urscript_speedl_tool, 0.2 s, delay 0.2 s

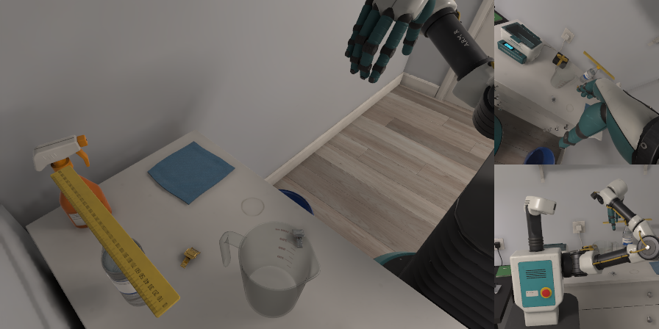R 226 251 471, 0 100 0, -71 0 -70, 96, tips 15 -12 123, 21 106 124, 4 101 125, -13 104 122, -28 104 103. Camera 606, 0 72 69, 100 0 0

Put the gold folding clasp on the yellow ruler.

speedl(in_tool([0.000, 0.000, 0.000, 0.00, 0.00, 0.00]), a=5)
rq_move(66)
set_thumb([0.000, 0.000, 0.000])
set_index([0.000, 0.000, 0.000])
set_middle([-0.001, -0.014, -0.043])
set_ring([0.004, -0.009, -0.098])
set_little([0.006, -0.058, -0.174])
